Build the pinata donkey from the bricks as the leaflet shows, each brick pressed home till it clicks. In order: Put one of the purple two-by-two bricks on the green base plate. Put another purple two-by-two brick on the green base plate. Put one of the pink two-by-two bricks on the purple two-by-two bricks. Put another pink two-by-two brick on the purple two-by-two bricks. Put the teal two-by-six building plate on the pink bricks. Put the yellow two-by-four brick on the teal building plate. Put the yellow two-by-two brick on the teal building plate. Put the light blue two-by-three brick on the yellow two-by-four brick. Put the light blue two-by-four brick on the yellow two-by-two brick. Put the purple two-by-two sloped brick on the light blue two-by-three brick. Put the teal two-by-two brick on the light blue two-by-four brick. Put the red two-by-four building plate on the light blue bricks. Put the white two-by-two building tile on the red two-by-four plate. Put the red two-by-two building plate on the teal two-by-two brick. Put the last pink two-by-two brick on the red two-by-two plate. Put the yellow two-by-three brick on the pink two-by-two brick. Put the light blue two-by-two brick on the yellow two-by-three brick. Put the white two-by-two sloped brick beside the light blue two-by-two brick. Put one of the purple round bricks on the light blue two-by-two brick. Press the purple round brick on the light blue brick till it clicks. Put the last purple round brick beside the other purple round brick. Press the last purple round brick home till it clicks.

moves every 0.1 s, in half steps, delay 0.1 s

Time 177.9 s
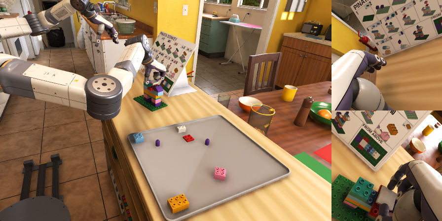C530 R487597481494599508575499566016t517525606i517568607m506544564r490541558l478542552e458566380 L425563528500600500431500428096t515512623i521394624m504394625r487393622l472396602e334546536

hold
hold
R501506497497500499500
R502510496494500499500
R502512496
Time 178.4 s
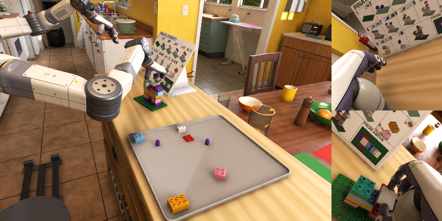C530 R487598480494600508575499566016t517525606i517568607m506544564r490541558l478542552e458567380 L424563528500600500431500428096t515512623i521394624m504394625r487393622l472396602e334546536

R502508499
R502506499
R502506499
hold
hold
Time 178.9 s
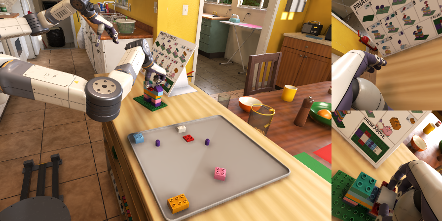C530 R488600480494600506575500566016t517525606i517568607m506544564r490541558l478542552e458567380 L424563528500600500431500428096t515512623i521394624m504394625r487393622l472396602e334546536

hold
R503502501499500503500
R504502499501500504500
R504502502
hold
R497502502
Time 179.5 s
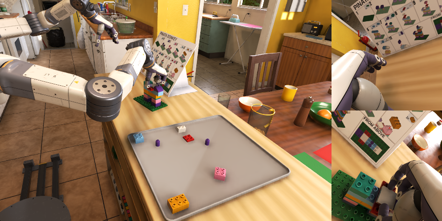C530 R488600480493600506575501566016t517525606i517568608m506544564r490541558l478542552e458567380 L424563528500600500431500428096t515512623i521394624m504394625r487393622l472396602e334546536

hold
R497502499t499502499r500501500
R498500497
R501500497
hold
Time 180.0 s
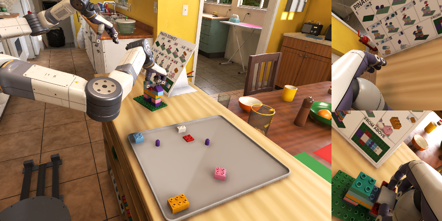C530 R488600480493600506575501566016t517525606i517568608m506544564r490542558l478542552e458567380 L424563528500600500431500428096t515512623i521394624m504394625r487393622l472396602e334546536

hold
R501502502
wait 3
Rt499501499i500497499
Rt501500500i500499500
Rt500498500i500502500
Rt499495501i499505500
Rt499495501
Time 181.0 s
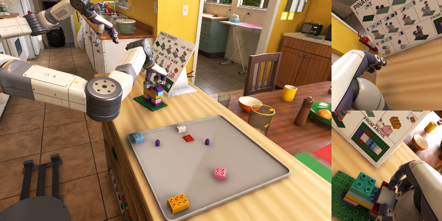C530 R488600480493600506575501566016t517525606i517568608m506544564r490542558l478542552e458568380 L424563528500600500431500428096t515512623i521394624m504394625r487393622l472396602e334546536

Rt500497500m500500502r500499502l500499501
Ri500502500
Rt500500499
Rm500499502r500500502l500500502
hold
R500496500
R500488500m500500501
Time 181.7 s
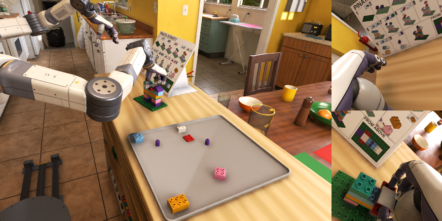C530 R488600480493600506575501566023t516521606i517573607m506543567r490541561l478541555e458568380 L425563528500600500431500428096t515512623i521394624m504394625r487393622l472396602e334546536

R500484500497500495500m500500503r500500502l501499502
R501484497489500488500m500500505r500499503l501498503e504480507
R499490496487500484500m500500505e504484509
Rm500500504r500499503l501499503
Rr500500502l500500502
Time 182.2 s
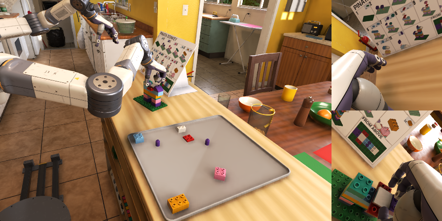C530 R488597479500600501575500566023t516521606i517573607m506543572r490540564l479539557e459565381 L424563528500600500431500428096t515512623i521394624m504394625r487393622l472396602e334546536

Rr500500502
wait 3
Rt501505500i500495500
hold
hold
Rt500502500i500495500
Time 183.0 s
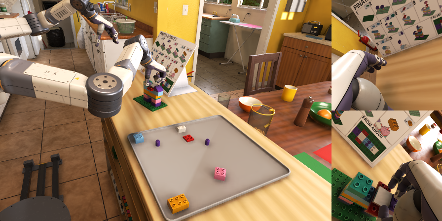C530 R488597479500600500575500566018t517524606i517570607m506543574r490540566l478539559e459565381 L425563528500600500431500428096t515512623i521394624m504394625r487393622l472396602e334546536

Rt500501500
Rt500497500i500499500
Rt500504499i501494498m500500499r500500499l501500499
Rt500503500i500499500m500500501r500500501l501500500
Rt500506499i501494498m500500499r500500499l500500499
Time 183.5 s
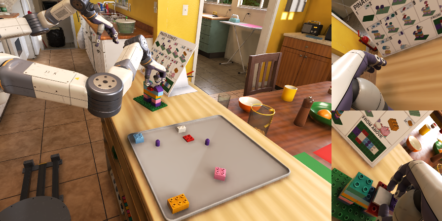C530 R488597479500600500575500566015t517525606i517565607m506543574r490540566l478539559e459565381 L425563528500600500431500428096t515512623i521394624m504394625r487393622l472396602e334546536

Rt501501501i500502501m500500501r500500501l500500501
hold
Rt500499501
R500504500
R500510500
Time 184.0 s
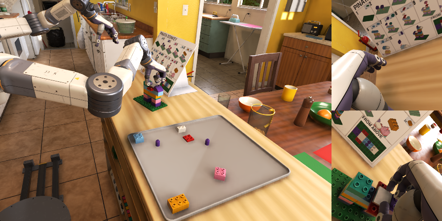C530 R488597479500600500575500566010t518529607i518565608m506543574r490540566l479539560e459565381 L425563528500600500431500428096t515512623i521394624m504394625r487393622l472396602e334546536

R500518500
R500520500
R500522500
R500526500
R500528500i499500501
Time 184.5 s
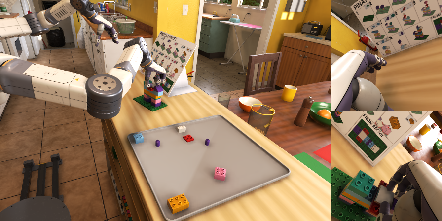C530 R488599479501600501575499566010t517529606i518565607m506543574r490540566l479539560e458566381 L424562528500600500431500428096t515512623i521394624m504394625r487393622l472396602e334546536

hold
R500516500
R502506499i499501502
R502500499t501499502i499501503
hold
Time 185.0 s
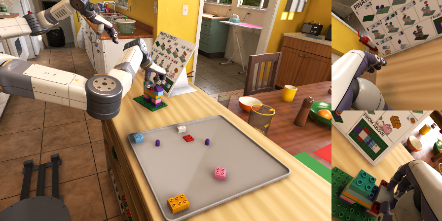C530 R488600479500600501575499566010t517529606i518564607m506543574r490540566l479539560e458566381 L424563528500600500431500428096t515512623i521394624m504394625r487393622l472396602e334546536

R500502500
hold
hold
R500502500t500495499i499507501
Rt499491500i498513500
Rt499491500i498515500
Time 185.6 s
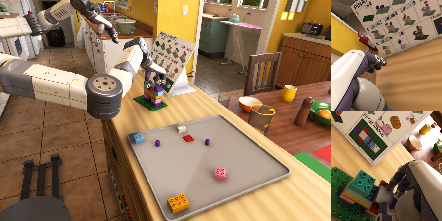C530 R488600479500600501575499566011t518528607i517565608m506543574r490540566l479539560e458566381 L424562528500600500431500428096t515512623i521394624m504394625r487393622l472396602e334546536

R503498501t499495500i499509500
R500480500i500500499
R502462496i501496499
R514454471500502500500
R530460444500506500500
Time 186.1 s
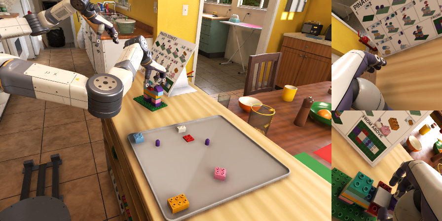C530 R488597479500600500575500566025t517519607i516576608m506543574r490540566l479539560e459565381 L425563528500600500431500428096t515512623i521394624m504394625r487393622l472396602e334546536

R545472417500510500500
R553488402500510500500e494480422
R556502397498510501500
R555510398500508500500
R553514400500508500500
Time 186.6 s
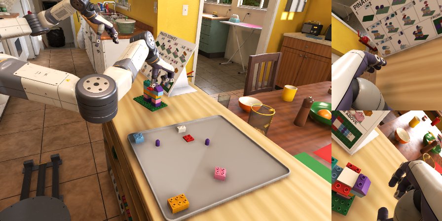C530 R498591461500600500579500561025t517519607i517575607m506543574r490540566l479539560e458561367 L425563528500600500431500428096t515512623i521394624m504394625r487393622l472396602e334546536

R554520397500508500500
R555524398500510500500
R553530400500508500500
R554534401500508500500
R551540403500508500500
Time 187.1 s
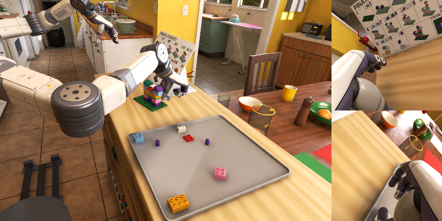C530 R511596437500600500583500555025t517519607i517575607m506543574r490540566l479539560e453559350 L425563528500600500431500428096t515512623i521394624m504394625r487393622l472396602e334546536

R550548409500510500500
R544554415500510500500
R539560428500508500500
R529560447499506498500
R518554469
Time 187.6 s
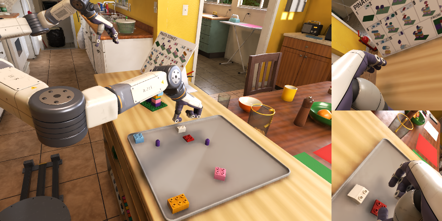C530 R522607416500600500587500549025t517519607i517575607m506543574r490540566l479539560e448557340 L425563528500600500431500428096t515512623i521394624m504394625r487393622l472396602e334546536

R509544484500502500500
R504526492
R501512497
hold
hold
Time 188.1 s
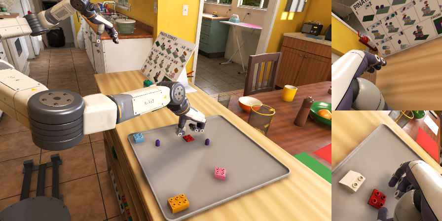C530 R525616411500600500588500548025t517519607i517575607m506543574r490540566l479539560e447558339 L425563528500600500431500428096t515512623i521394624m504394625r487393622l472396602e334546536

R499504503t500505500i500495500
R501508502t501509500
R500512500
R500512500500502500500t500500499i500495500
R500514500t500499500
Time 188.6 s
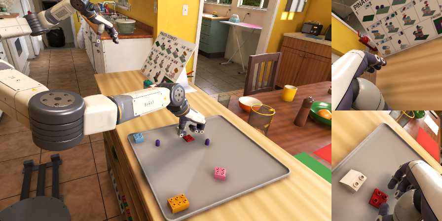C530 R525618412500600500588500548014t517527607i517570607m506543574r490540566l479539560e447559340 L425563528500600500431500428096t515512623i521394624m504394625r487393622l472396602e334546536

R498516501t500499500i500496500
R499518498t500502500i500498500
R500518500t500501499i500498499r500500499
R502516499t500506498i501493498m500500498r500500497l500500498
R500510500t500502500i500498500m500501500r500500499l501500500
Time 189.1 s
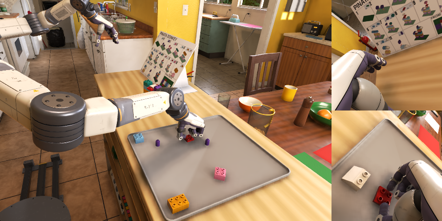C530 R525622412500600500588500547013t517527606i518565607m506543574r490540566l479539560e447560340 L425563528500600500431500428096t515512623i521394624m504394625r487393622l472396602e334546536

R500506500t501506499i501495499m500500498r500500498l500500498
R500502500t500499501i499504501m500500501r500500502l500500501
Rr500500501l500500501
Rt500498501i499504501
hold
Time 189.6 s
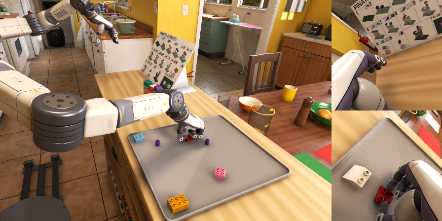C530 R525623412500600500588500547010t517529606i518565607m506543574r490540566l478539559e447560340 L424563528500600500431500428096t515512623i521394624m504394625r487393622l472396602e334546536

Rt500505500i500496501
hold
hold
Rt500499499i500499499
Rt501501498i501497498m500500499r500500499l500500499
Rt501502498i501496498m500500497r500500497l501500497
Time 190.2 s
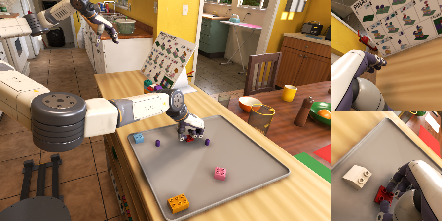C530 R525623412500600500588500547007t517531607i518563608m506543574r490540566l479539560e447560340 L424563528500600500431500428096t515512623i521394624m504394625r487393622l472396602e334546536

hold
Rt500503499m500500497r500500497
Rt500502499i500498499m500500497r500500497l500500497
Rm500500497l500501498
Rr500501498
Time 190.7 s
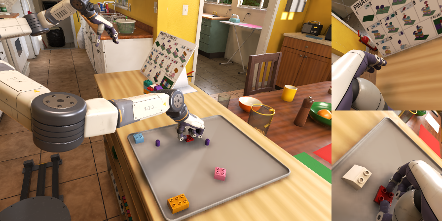C530 R525623412500600500588500547007t518531606i518563608m506543569r490540562l479539556e447560340 L424563528500600500431500428096t515512623i521394624m504394625r487393622l472396602e334546536

hold
R500496500
R500490500
R500476500
R500462500e498482494
R496442508500498500500
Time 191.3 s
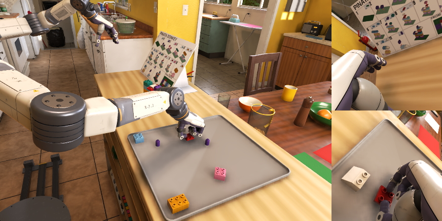C530 R525620412500600500588500547007t518531606i518563608m506543568r490541560l479540555e447560340 L425563528500600500431500428096t515512623i521394624m504394625r487393622l472396602e334546536

R487424521500496500500
R474416544500494500500
R464418565500494500500
R451430585498492501500
R446440596500492500500
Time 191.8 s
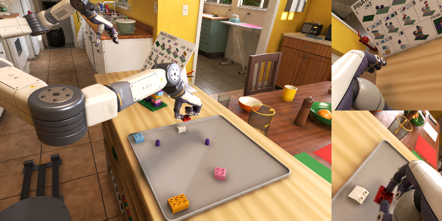C530 R519603420500600500586500550007t518531606i518563608m506543568r490541560l479540555e448556341 L424563528500600500431500428096t515512623i521394624m504394625r487393622l472396602e334546536

R444452600500492500500
R442458601500492500500
R441466602500492500500
R439470603500492500500e526506572
R439474606500490500500e525502577
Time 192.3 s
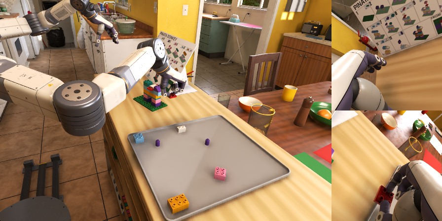C530 R506592444500600500583500556007t518531606i518563608m506543568r490541560l479540555e454559353 L425563528500600500431500428096t515512623i521394624m504394625r487393622l472396602e334546536

R440478608500490500500
R439484606500490500500
R439488606500492500500
R439494606501492502500
R440500605501492502500
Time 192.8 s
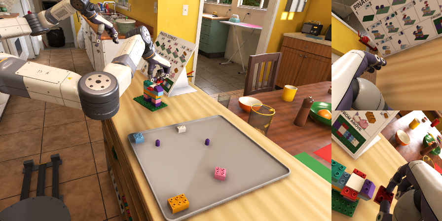C530 R492588469500600500579500562007t518531606i518563608m506543568r490541560l479540555e458561372 L425563528500600500431500428096t515512623i521394624m504394625r487393622l472396602e334546536

R447510593500492500500
R455520576500492500500
R468528553500494500500
R483532528500496500500e497508521
R493526512
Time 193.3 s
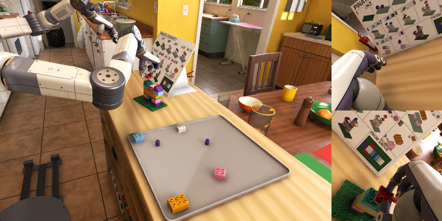C530 R481591487500600500575500566007t518531606i518563608m506543568r490541560l479540555e459564390 L424563529500600500431500428096t515512623i521394624m504394625r487393622l472396602e334546536

R499514503
hold
hold
hold
R500504500503494498500
R500508500505488497500
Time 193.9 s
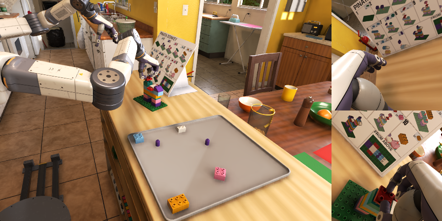C530 R480594488500600500574500567007t518531606i518563608m506543568r490541560l479540555e458564390 L424563528500600500431500428096t515512623i521394624m504394625r487393622l472396602e334546536

R499512498505488497500
R500512500
hold
hold
hold
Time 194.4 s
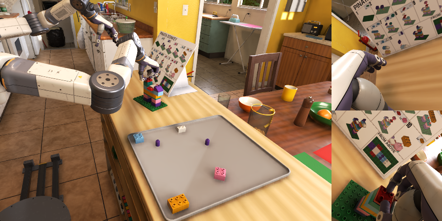C530 R480596488502600503570497571007t518531606i518563608m506543568r490541560l479540555e458566388 L424563528500600500431500428096t515512623i521394624m504394625r487393622l472396602e334546536

R502502499
R504502499
hold
R501502502t499501499i501496499
Ri501497499m500501500
R497502502
R497502499
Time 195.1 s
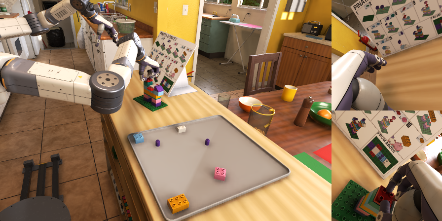C530 R481596488502600503570497571008t518531606i518563608m506544568r490541560l479540555e458566388 L425563528500600500431500428096t515512623i521394624m504394625r487393622l472396602e334546536

hold
R501502497
Rt499502499i501496498m500500499l500501499
Rt499501500i500496499
R503502501r500501499
Rt499502499m500500499
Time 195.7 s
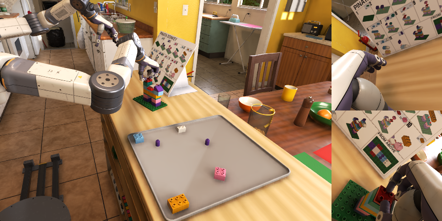C530 R480596488502600503570497571008t518531606i518563608m506544567r490541560l478541554e458566388 L424563528500600500431500428096t515512623i521394624m504394625r487393622l472396602e334546536

Rt499503499i501496498m500500498r500501498l500500499
hold
Rl500500499
Rm500500499
R500504500
R500510500
R500514500
R500518500
R501524502498500501500
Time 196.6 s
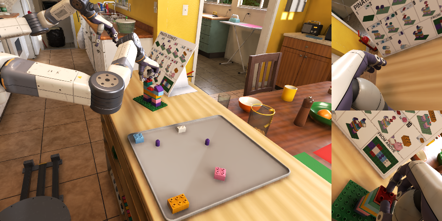C530 R480596488502600503570496571008t518531606i518563607m507544565r490542558l478541553e458566388 L424562528500600500431500428096t515512623i521394624m504394625r487393622l472396602e334546536

R501526502
R501526502
hold
R501518502
R501508502t500502500r499501499l500500499
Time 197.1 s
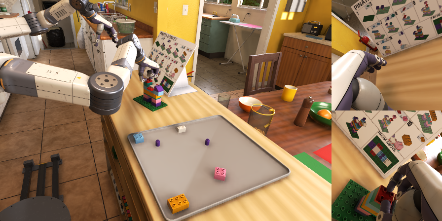C530 R480597488502600503571496571008t517531605i518563607m507544565r490542558l478541553e458567388 L424562528500600500431500428096t515512623i521394624m504394625r487393622l472396602e334546536

R501502502
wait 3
R500502500t500502499i500498499
R500500500t500500499i500499500
Rt500498500i500502500
R501498502
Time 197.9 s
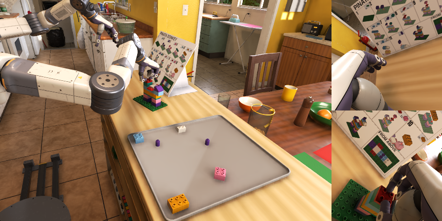C530 R480597488502600502570497571008t517531606i518563607m507544565r490543557l478541552e458566388 L424563528500600500431500428096t515512623i521394624m504394625r487393622l472396602e334546536

R500486500
R500472500
R500462500m500499504r500500502l501499503
R501464502m500500506r501497504l500499503
R500476500m500500506r500499504
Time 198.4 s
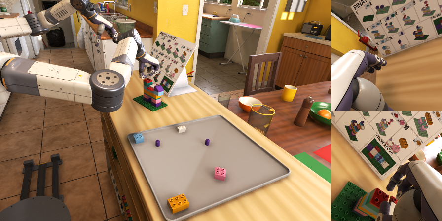C530 R480592488502600502570497571010t517529606i518565608m507544567r490543558l478540553e458565388 L425563528500600500431500428096t515512623i521394624m504394625r487393622l472396602e334546536

Rm500500505l501498503
Rt500499500m500500504r500500502l501498503
Rr500500502l501499503
Rr500500502
Rt500499501i499502502m500500501
Rt501494509i499510511m499501512
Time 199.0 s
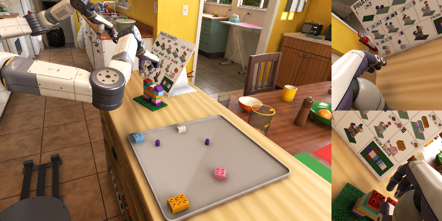C530 R480590488502600502570497571011t517528606i518565608m507544574r490541563l479538558e459564389 L425563528500600500431500428096t515512623i521394624m504394625r487393622l472396602e334546536

Rt501480517i500525517m498514535r500500501
Rt501468516i504534514m499537547l500500501
Rt498468509i504528506m501558539r500499501
Ri506513501m502545518r500499501l500501501
Rt497490499i504506499m501528503
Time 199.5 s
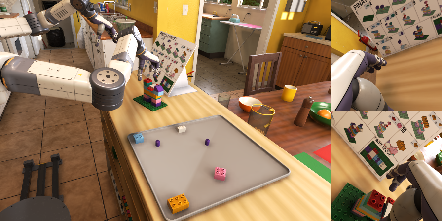C530 R480590488502600502570497571085t518494625i520602625m505587626r490541565l478538559e459564389 L425563528500600500431500428096t515512623i521394624m504394625r487393622l472396602e334546536

Rt498496499m500512499r500500501
Rr500500501
hold
R504494495500504500500t500511501i500488501m500489500
R509482482500508500500
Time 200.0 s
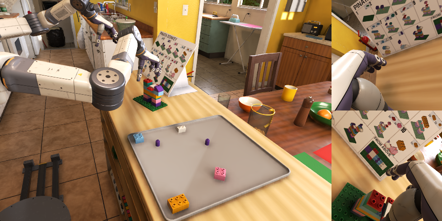C530 R480590488502600502570497571096t515488623i524605624m506606625r490540566l478539559e459564389 L425563528500600500431500428096t515512623i521394624m504394625r487393622l472396602e334546536

R521472459500516500500t500515501i500488500m500489500
R535472433500522500500t500512500i500490500m500488500e504482452
R548480410498526501500t500512500i500489500m500488500e503480436
R555488396498528501500t500513500i500488500m500488500e499482419
R558494389498528501500t500512500i500489500m500488500
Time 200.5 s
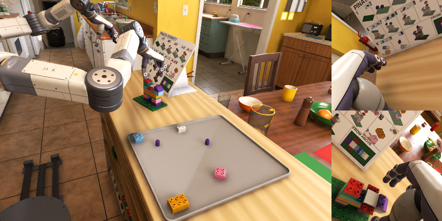C530 R488585475502600502580498559061t515509624i524585626m506585626r490540566l478539559e459561381 L424563528500600500431500428096t515512623i521394624m504394625r487393622l472396602e334546536

R558498389500528500500t500503500i500499500m500498500
R556502390500526500500t501517497i499492499m500491498r500500498l501500498
R558506389498526501500t500502500i500496500m500496500r500499500l501500500
R558506389498524501500t500499500i500498500m500498500r500500501
R558508389498526501500t500512498i500492499m500492499r500500499l500500499
